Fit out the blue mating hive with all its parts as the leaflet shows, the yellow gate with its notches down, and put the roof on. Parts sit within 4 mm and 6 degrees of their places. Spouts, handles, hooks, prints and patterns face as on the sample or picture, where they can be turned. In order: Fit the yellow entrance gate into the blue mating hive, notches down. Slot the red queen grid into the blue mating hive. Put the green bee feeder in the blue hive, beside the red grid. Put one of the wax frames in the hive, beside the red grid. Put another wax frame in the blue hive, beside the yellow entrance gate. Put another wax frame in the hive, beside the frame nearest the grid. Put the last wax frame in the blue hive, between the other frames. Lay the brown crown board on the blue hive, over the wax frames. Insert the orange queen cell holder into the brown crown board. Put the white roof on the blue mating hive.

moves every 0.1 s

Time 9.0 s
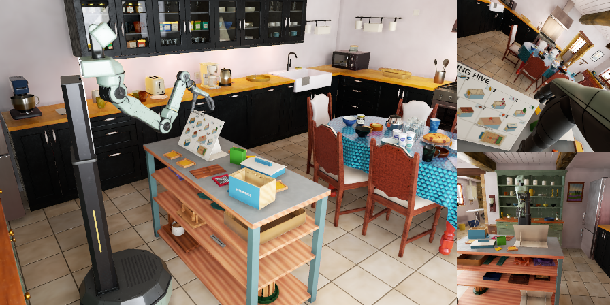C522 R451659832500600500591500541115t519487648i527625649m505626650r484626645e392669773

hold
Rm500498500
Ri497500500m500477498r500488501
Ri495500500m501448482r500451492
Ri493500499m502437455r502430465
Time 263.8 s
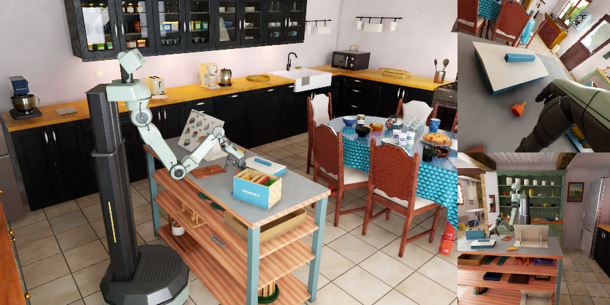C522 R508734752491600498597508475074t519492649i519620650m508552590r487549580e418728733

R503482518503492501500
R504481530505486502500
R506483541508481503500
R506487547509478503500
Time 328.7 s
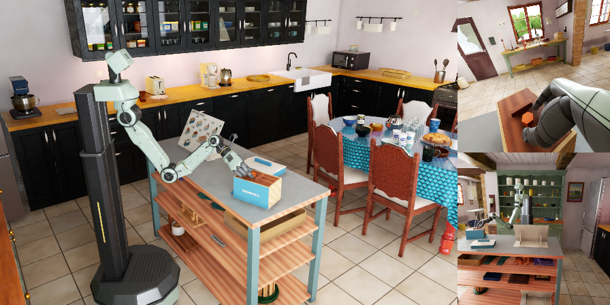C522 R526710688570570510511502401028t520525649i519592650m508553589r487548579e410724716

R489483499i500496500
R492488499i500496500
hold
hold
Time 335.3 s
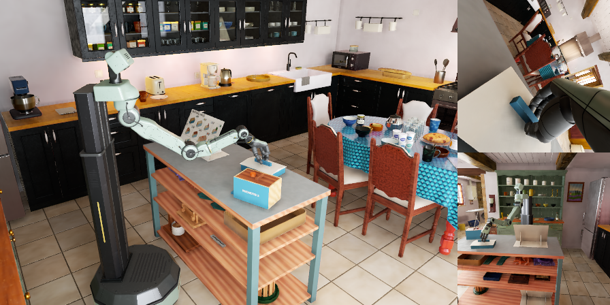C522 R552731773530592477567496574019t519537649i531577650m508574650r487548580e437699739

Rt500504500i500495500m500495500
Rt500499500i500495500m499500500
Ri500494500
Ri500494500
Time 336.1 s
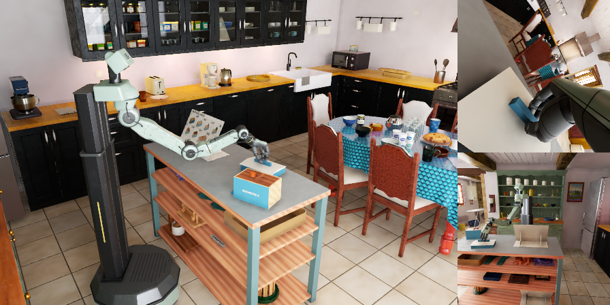C522 R552730773531592477567496574013t519538649i531571650m508571649r487549577e437699739

R500501500t504532488i497485494r500500496
Ri497484494m499487494r500500497
Rr500500497
Rr500500497
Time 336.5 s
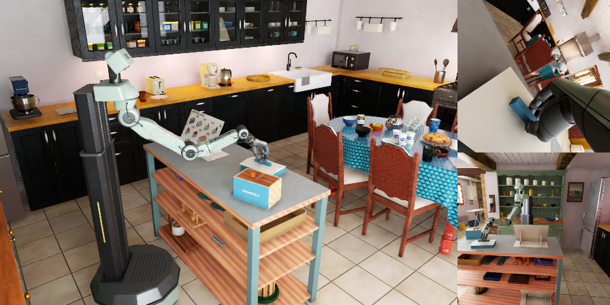C522 R552730773531592477567496574012t519539649i530571650m508571649r487549573e437699739

Rr500501497
R500500500
R500494500r500501497
R500486498t503528489i498485494m500488495r500501497
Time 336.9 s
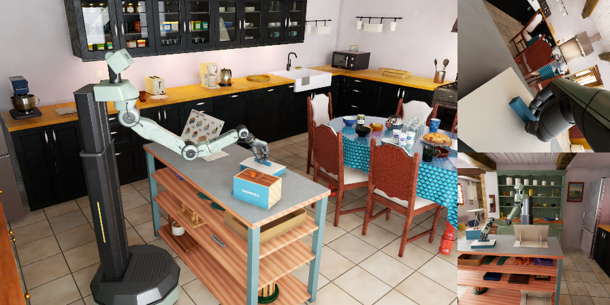C522 R552729773530593477567497575012t520539649i530571650m508571649r487550570e437699739

R501472489499500501500t502524492i499487495m500490496
R500462479497500502500t503526490i498486494m499488495r500501498
R499459467495499502500t503529489i497484494m499487494r499502499
R498460458495499502500t503531488m499486493
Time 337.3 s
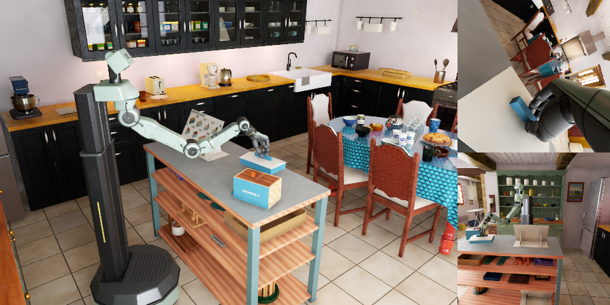C522 R552714761528592473566502575012t520539648i531571650m508571649r486552567e441694736

R497461454496498502500
R496463452497497501500
R495464450498497500500
R493467449499498500500
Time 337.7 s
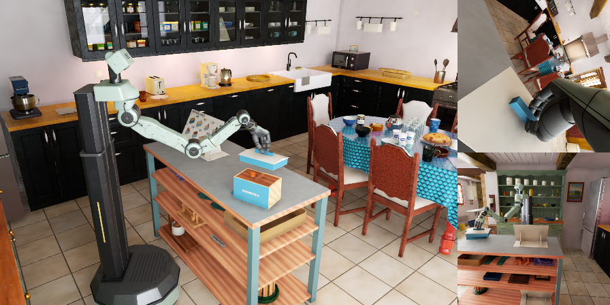C522 R550699740529591471563505578012t520539648i530571650m508571649r486552567e446690726

R491470447501499500500
R490473446502499500500
R490477445503498500500
R489481446503498500500
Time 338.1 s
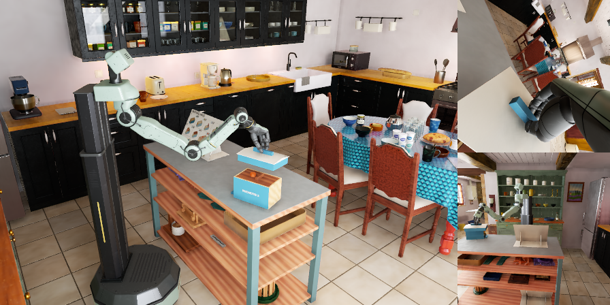C522 R546689717530592475561502580012t520539648i530571650m508571649r486552567e447688712

R489486452503497499500
R491491460503497499500
R493499471503498499500
R496505481502498499500
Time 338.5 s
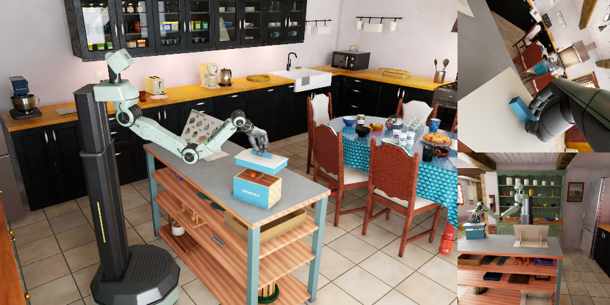C522 R542687701533592481557497582012t520539648i530571650m508571649r486552567e446687699

R498507490
R499505497
R499502500
hold
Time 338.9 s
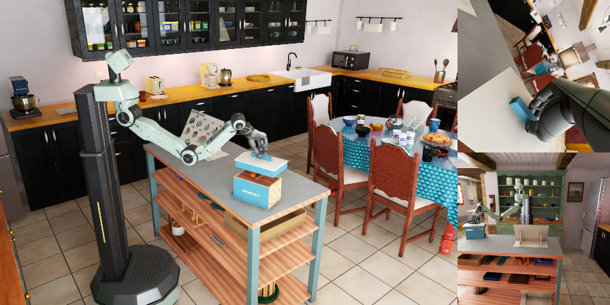C522 R542689699533592481557497582012t520539648i530571650m508571649r486552567e444689698

hold
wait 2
R497500496
R493500490501500499500
R490501485501500498500
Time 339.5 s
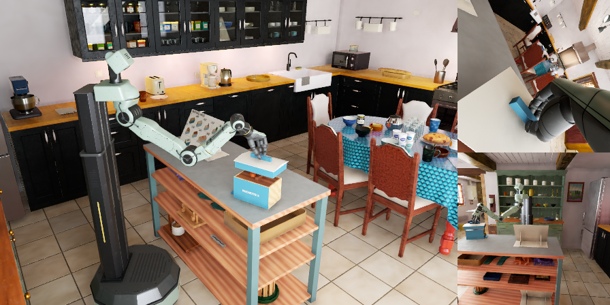C522 R541689697534592481557496582012t520539648i530571650m508571649r486552567e443690696

R489502481501501497500
R489502480501501497500
R489502481501500498500
R489502482501500498500
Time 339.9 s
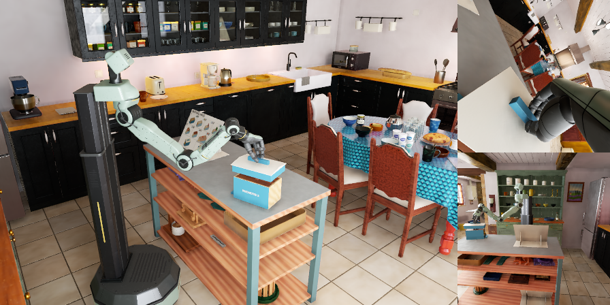C522 R536690689537591483557492582012t520539648i530571650m508571649r486552567e439694691

R490502484500501498500
R494504490500501499500
R497506496
R499507499
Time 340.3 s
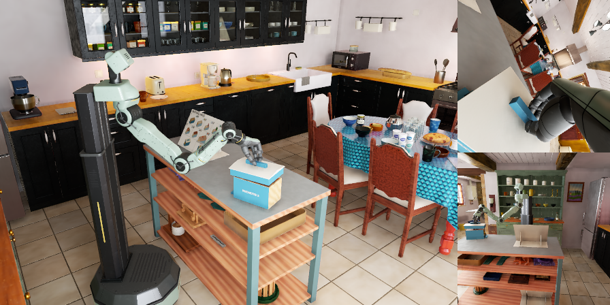C522 R534693684539590483558491581012t520539648i530571650m508571649r486552567e436697689

R499507500
R499506501
R500504501
R503502501
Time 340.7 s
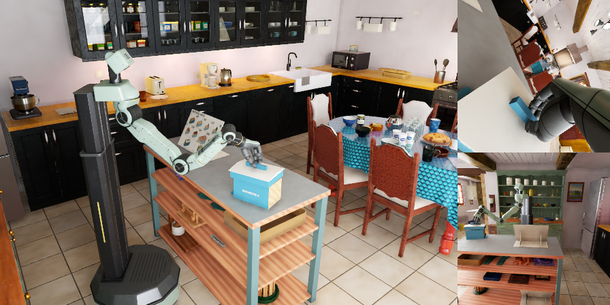C522 R534696684539591483558491581012t520539648i530571650m508571649r486552567e435698689

R506501501
R505501501
R503502501499500501500
R501505501499500502500
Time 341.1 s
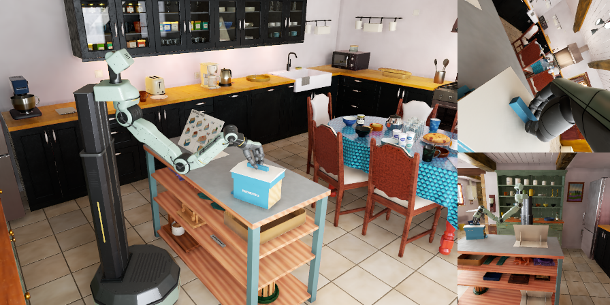C522 R536697684538591482558492581012t520539648i530571650m508571649r486552567e436698690

R501508501499500503500
R500508501499500503500
R499505501
hold
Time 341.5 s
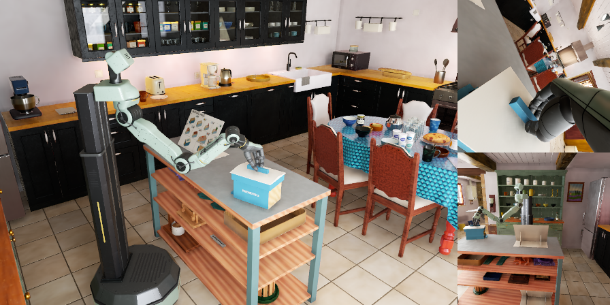C522 R536701684535592481558495581012t519539648i530571650m508571649r486552567e436697691

hold
hold
Rt504530488m499485493
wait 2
R500501500t502516495i499492497m499492496
Rt499500500i500499500m499500500
Rt500499500i500501500
R500501500500500501500m500501500
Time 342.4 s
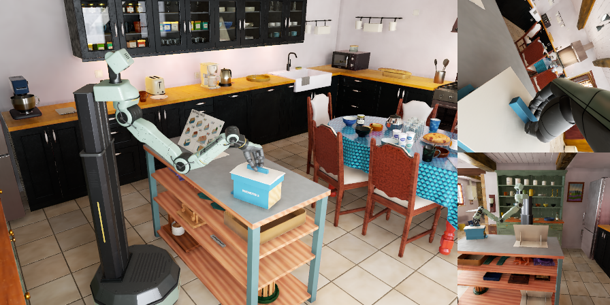C522 R536701684535592481558495581015t519537649i531572651m508572649r486552567e436698691

Rt500500499i500501500
Ri500501500m501501500
Rt500496500i500506500m500505500r500500501
Rt500492500i500511499m500510500r500498505
